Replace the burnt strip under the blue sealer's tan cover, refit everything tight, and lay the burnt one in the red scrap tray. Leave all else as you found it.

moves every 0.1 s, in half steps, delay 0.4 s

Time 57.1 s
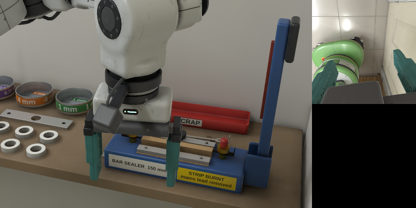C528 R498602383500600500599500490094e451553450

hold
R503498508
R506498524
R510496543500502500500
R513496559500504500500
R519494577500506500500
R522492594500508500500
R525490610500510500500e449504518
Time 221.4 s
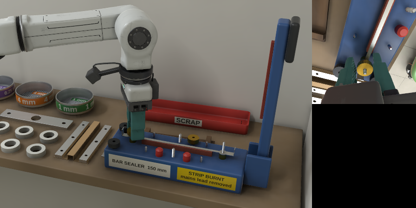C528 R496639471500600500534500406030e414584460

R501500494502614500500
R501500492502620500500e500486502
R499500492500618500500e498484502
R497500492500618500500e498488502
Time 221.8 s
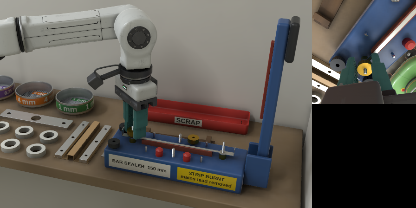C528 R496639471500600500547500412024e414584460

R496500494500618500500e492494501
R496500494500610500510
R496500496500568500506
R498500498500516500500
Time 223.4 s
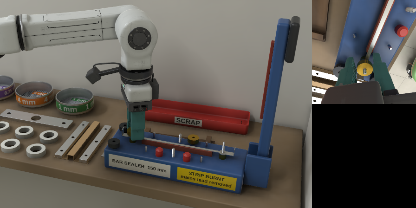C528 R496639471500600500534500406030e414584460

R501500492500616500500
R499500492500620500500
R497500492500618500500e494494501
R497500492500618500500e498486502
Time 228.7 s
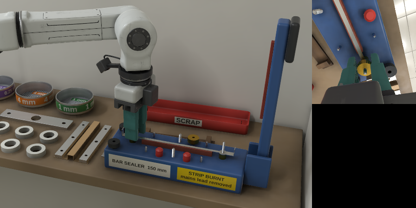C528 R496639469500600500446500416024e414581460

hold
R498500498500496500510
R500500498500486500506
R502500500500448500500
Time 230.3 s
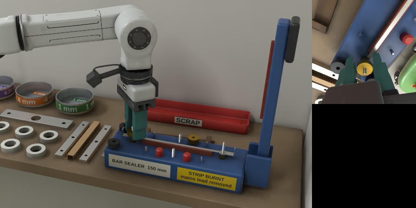C528 R496639471500600500551500414030e414584460

R501498492500620500500
R499498492500620500500e498486502
R497498492500620500500e498486502
R497498492500618500500e492492501
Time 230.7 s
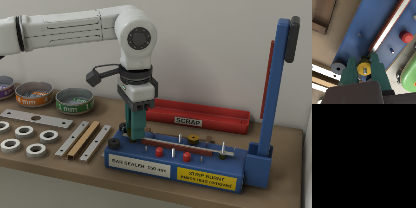C528 R496639471500600500530500405024e414583460

R495498492500610500510e492492501
R498498494500568500506
R498498496498516500500
R500498500500454500500
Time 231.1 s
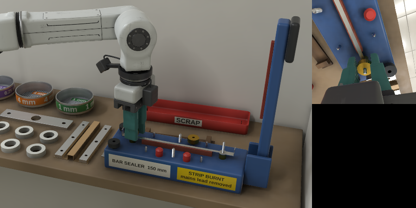C528 R496639470500600500446500416023e414581460

R502500504500406500500e506506499
R504500506500384500500
R504500506500382500500e506506499
R502500506500382500500
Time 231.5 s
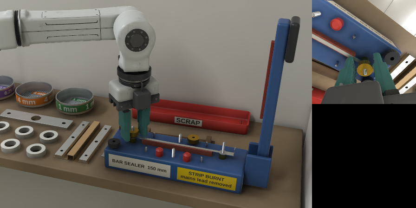C528 R495639469500600500412500452033e413580460

R501498506500382500500
R499498506500382500500e498510498
R499498506500390500490
R498500504500432500500
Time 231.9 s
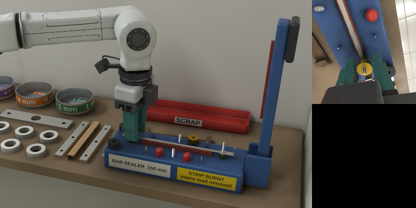C528 R496639470500600500470500405029e414582460

R500500500500484500500
R502498498500546500500e502488502
R501500494500594500500
R501500492500614500500
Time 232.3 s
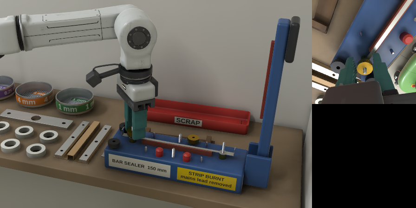C528 R496639471500600500551500414029e414584460

R499500492500618500500e500488502
R499500492500620500495e498484502
R497500492500620500500e498488502
R495500492500618500500e494496501
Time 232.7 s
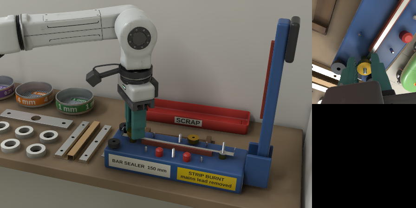C528 R496639471500600500529500404024e414583460

R495500492500610500500e494496501
R496500494500570500500e496496500
R498500496500528500500
hold
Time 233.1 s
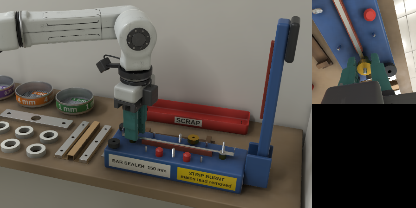C528 R496639470500600500446500416024e414581460

hold
R500500500500500500500
hold
hold
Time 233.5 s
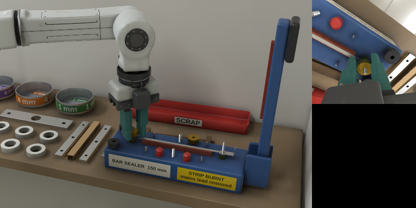C528 R495639469500600500411500455024e413580460

hold
R500500498500496500510
R500500498500486500506
R502500498498446500500
R504500500498406500500e506504499
R504498506500386500500
R502498506502382500500
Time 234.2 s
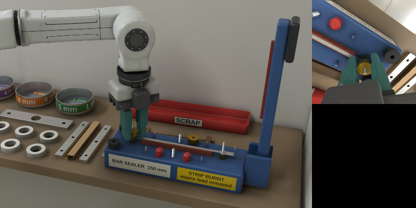C528 R495639469500600500411500455024e413580460

R501500506500382500500
R501500506500382500500e504506500
R501498506500380500500
R499498506500388500489
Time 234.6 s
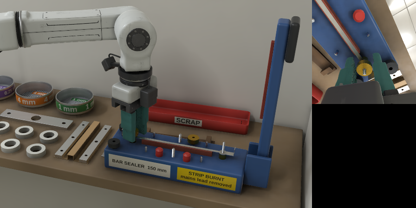C528 R496639469500600500450500414030e414581460

R498500504500432500500
R500500500500486500500
R502498496500548500500e502486502
R501498494500594500500
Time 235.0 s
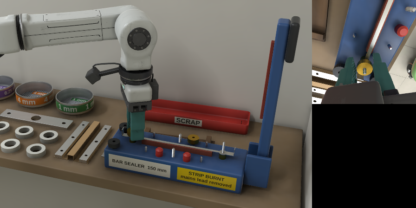C528 R496639471500600500534500406030e414583460

R501498494500614500500
R499498492500618500500e500488502
R499498492500618500500e498486502
R497498492500618500500e494492501
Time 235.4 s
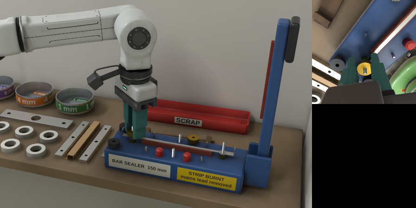C528 R496639471500600500548500412024e414584460

R495498492500618500500e492492501
R495498492500612500510e492494501
R496498494500570500507e494496501
R498498496500516500500
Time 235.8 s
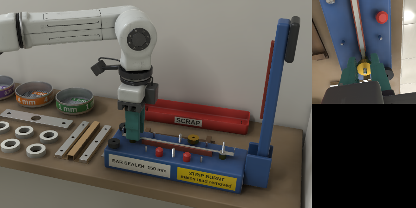C528 R496639470500600500466500406023e414582460

R502498498500452500500
R504498502500406500500e504506500
R504500506500384500500
R502500506500380500500e504504500
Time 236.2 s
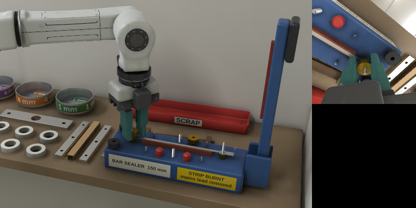C528 R495639469500600500412500453023e413580460

R501500506500382500500
R501498506500382500500
R499500506500382500500e500512498
R499500506500390500489
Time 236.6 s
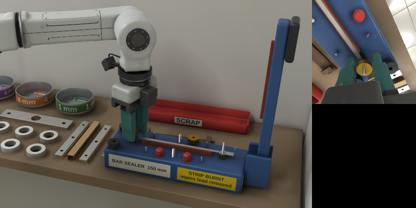C528 R496639469500600500450500414030e414582460

R498500504500432500500
R500498500500484500500
R502498498500546500500e502490502
R501498494500594500500
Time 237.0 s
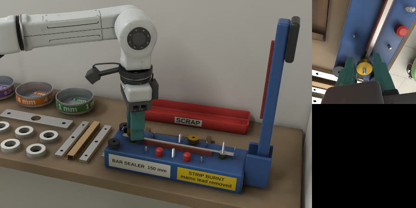C528 R496639471500600500533500406030e414584460

R501498492500616500500e498486502
R499498492500618500500e498486502
R499498492500618500500e500486502
R497498492500618500500e494494501
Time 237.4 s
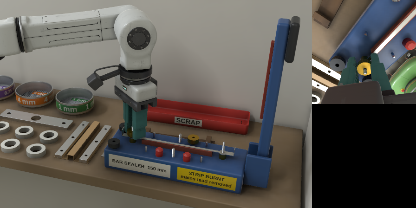C528 R496639471500600500548500412024e414584460

R495498492500620500500e492494501
R495498492500612500500e492494501
R496498494500570500500e494496501
R498498496500526500500
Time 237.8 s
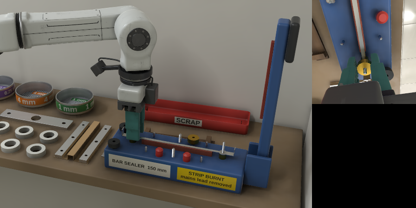C528 R496639470500600500466500406024e414581460

hold
hold
R500498500500500500500
hold
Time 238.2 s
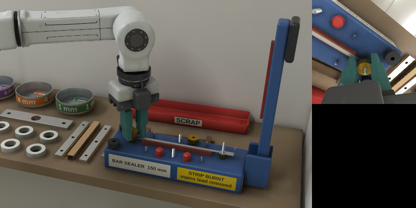C528 R495639469500600500412501453024e413580460

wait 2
R500498498500496500510
R500498496498486500506
R502498498498448500500
R502498502500406500500e506506499
R502500506500386500500
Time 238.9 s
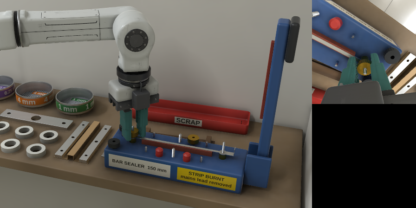C528 R495639469500600500410501456024e413580460

R502498506500382500500e506504499
R502500506500382500500
R501498506500382500500
R499500506500382500500e500512498
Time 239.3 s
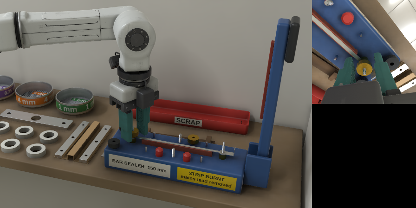C528 R495639469500600500432500426034e413581460

R498500504500390500484
R498500502500432500500
R500500500500484500500
R502500498500546500500e500490502
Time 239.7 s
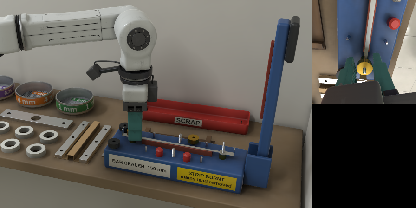C528 R496639470500600500512500401030e414584460

R504500496500594500500
R501500494500614500500
R501500492500614500500e502488502
R499500492500590500500e500486502
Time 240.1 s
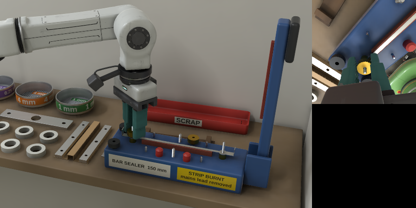C528 R495639471500600500558500419023e414585460

R499500494500564500500
R499500494500550500500
R499500494500548500500
R498500494500548500500
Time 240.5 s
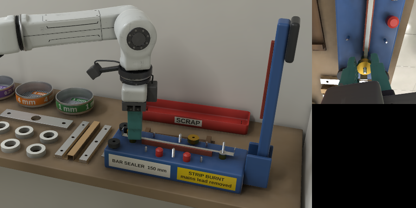C528 R496639470500600500488500401023e414583460

R498500494500548500500
R498500494498548500500
R498500494498546500500e496494500
R498500494500536500500
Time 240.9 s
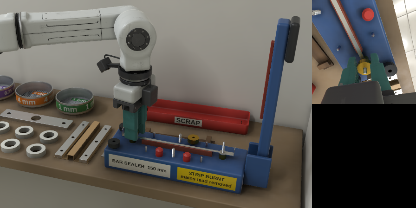C528 R496639470500600500449501414023e414582460

R498500496500526502500
R500498500500490500500
hold
hold
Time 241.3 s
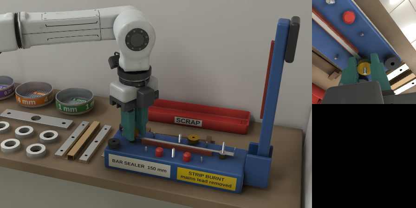C528 R495639469501600500423500436023e413581460

R500498500500498500500
hold
R500498500500498500510
R500498500500496500507
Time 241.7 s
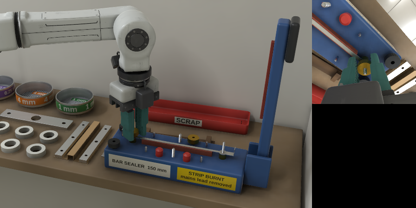C528 R495639469501600500422501438023e413581460

R500500502500474500500
R502500504500436500500
R502500504500406500500e504504500
R502500504500396498500
R502498506500396498500
R501498506498396500500e500510498
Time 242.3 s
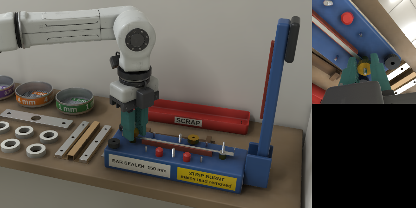C528 R496639469500600500426501432023e413582460

R500500504498396500500
R499500506500396500500e498508498
R498500504500416500483
R498498502500458500500
